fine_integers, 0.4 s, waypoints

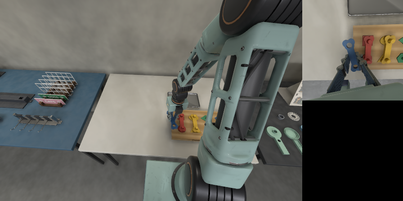R 374 38 100, 0 0 -100, 24 -97 0, 23. Base. Camera -5 141 750, 61 4 -79, 7 -100 0
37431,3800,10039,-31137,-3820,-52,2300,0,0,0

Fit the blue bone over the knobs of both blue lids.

37865,-10667,12494,-31386,-2213,-26,1820,-2,-1,0
